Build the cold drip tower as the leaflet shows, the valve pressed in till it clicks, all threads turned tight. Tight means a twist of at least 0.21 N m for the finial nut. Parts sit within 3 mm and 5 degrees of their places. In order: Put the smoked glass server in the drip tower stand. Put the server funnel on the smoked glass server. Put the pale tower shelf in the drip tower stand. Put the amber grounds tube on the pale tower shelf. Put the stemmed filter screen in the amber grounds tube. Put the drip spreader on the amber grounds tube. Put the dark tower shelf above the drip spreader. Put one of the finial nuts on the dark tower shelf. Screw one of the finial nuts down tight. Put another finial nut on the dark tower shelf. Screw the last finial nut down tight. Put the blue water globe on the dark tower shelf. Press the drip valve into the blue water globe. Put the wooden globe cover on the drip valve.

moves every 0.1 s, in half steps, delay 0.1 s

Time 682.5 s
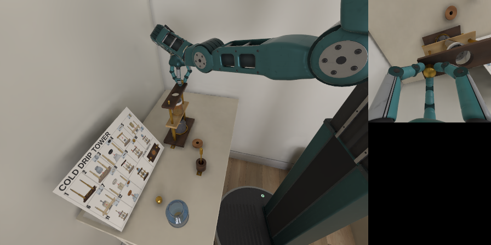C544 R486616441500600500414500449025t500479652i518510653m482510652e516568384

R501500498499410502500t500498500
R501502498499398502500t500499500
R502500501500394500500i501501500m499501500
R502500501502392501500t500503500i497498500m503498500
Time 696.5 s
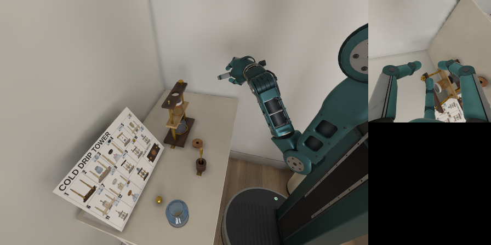C544 R536601421461557572481572433042t500471653i525515652m475515652e586622326

B500500575
R498500499 B500500576
R501500498500498500500 B500500575
B500500570
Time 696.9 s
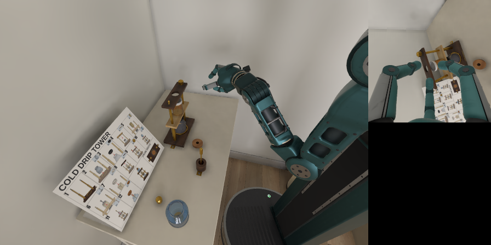C544 R516601403446557562496572430042t500471653i525515652m475515652e586622321

B500500561
B500500551
R499500502 B500500538
B500500524
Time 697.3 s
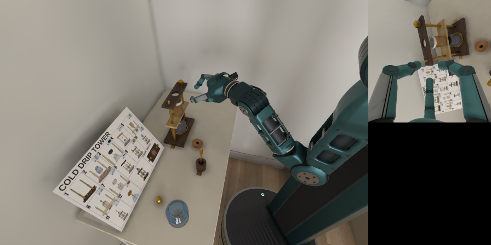C544 R504601386436557551509572431042t500471653i525515652m475515652e586622318

hold
R501500503500502500500
hold
hold
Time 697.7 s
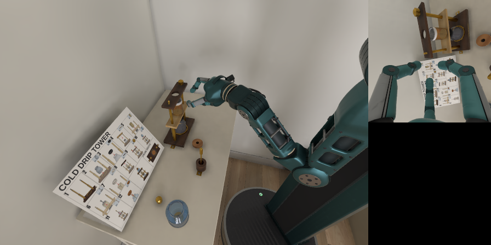C544 R502601384435557550510572431042t500471653i525515652m475515652e586622318

hold
R499502497
R490512486500498500500
R482524472500494500500
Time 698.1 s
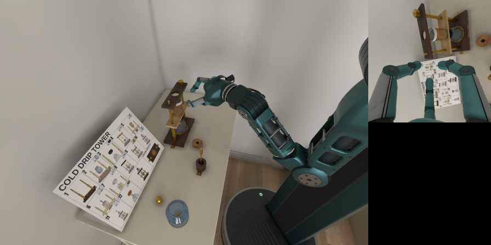C544 R502602384435557550510572431042t500471653i525515652m475515652e587622317

R474536461500492500500
R469546452501490498500
R462554441501484498500
R456560433500480496500
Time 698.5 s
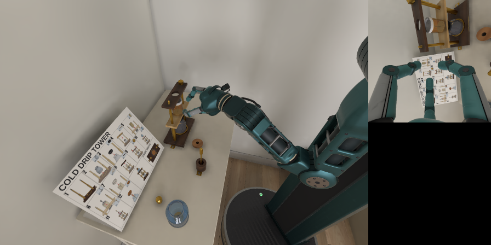C544 R496610375433558546515572432042t500471653i525515652m475515652e592622315

R453562430498480493500
R450564426497478490500
R450566426494476487500
R450566428492476482500
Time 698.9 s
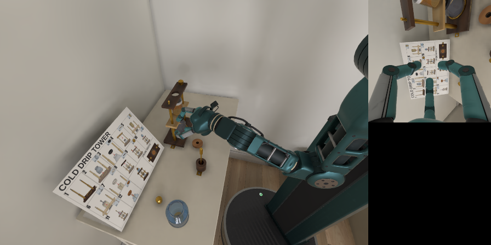C544 R486623359430562535529570435042t500471653i525515652m475515652e592622316

R452564433490478475500
R453562436490480471500
R458558440488480468500
R461554445488482468500
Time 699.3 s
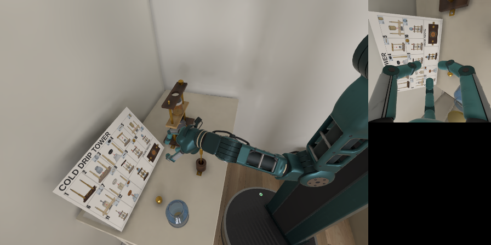C544 R476637345438576520551558436042t500471653i525515652m475515652e582622317

R463552450489484466500
R465550455492486465500
R467550456492486465500
R466552458492488463500
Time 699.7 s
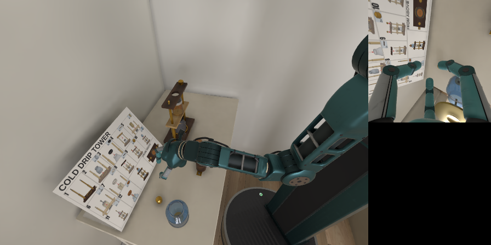C544 R469649334457590508570539440042t500471653i525515652m475515652e568620317

R466554458494488464500
R468554460495490466500
R474554465497490469500
R479550471498492471500
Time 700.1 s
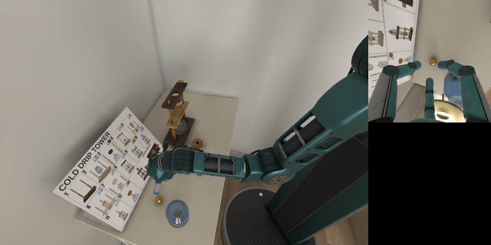C544 R463661325482598502582516445042t500471653i525515652m475515652e551615316

R484544479498494478500
R487540484498496482500
R493536491500496489500
R496530494500496494500
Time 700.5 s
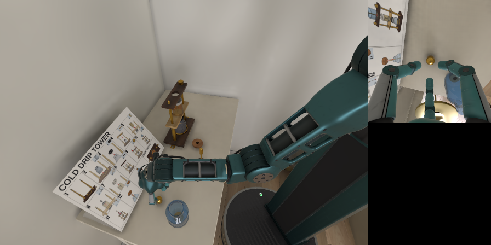C544 R460670321498600500585502448042t500471653i525515652m475515652e542609315

R501518498500498496500
hold
hold
hold
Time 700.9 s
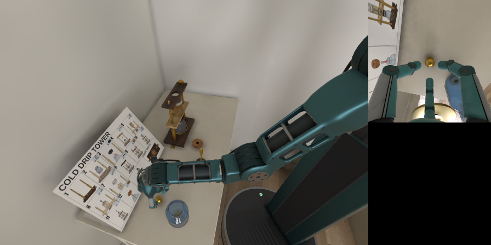C544 R460674321500600500586500449042t500471653i525515652m475515652e540608315

R499520502
R499540502499502502500
R499544502
R500538500t500503500i498499500m502499500
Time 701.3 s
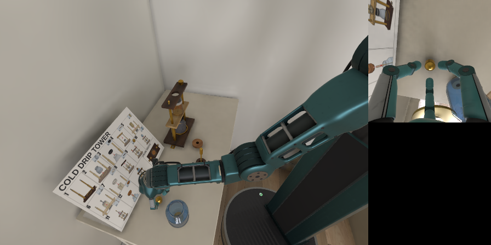C544 R460680321500600500586500448042t500471653i525515652m475515652e539608315

R500530500t500503499i496498499m504498499
R502522501t500502500i498499500m502499500
R500510500t500503499i496498499m504498499
Rt500500501i500500501m500500501
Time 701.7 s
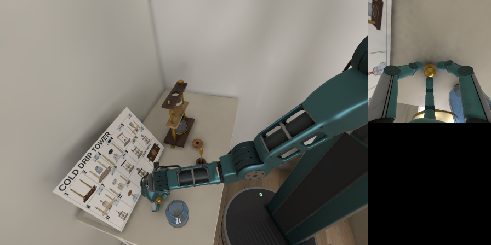C544 R460685321500600500586500448036t500474652i523513652m478513652e538607315

hold
Rt500501501i499499501m501499501
Rt500505500i495497500m504497500
Rt500506500m505497500
Rt500506500i495497500m505497500
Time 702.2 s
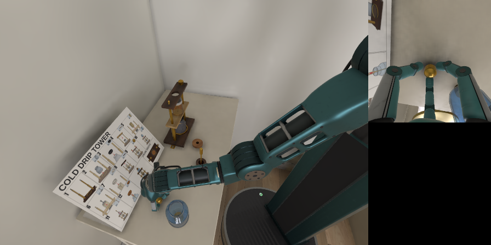C544 R460685321500600500586500448028t500478653i519511653m481511653e538607315

Rt500506500i497499500m505497500
Rt500506499i499500499m501500499
Rt500502499i497498498m503498498
Rt500505497i491495496m508495496
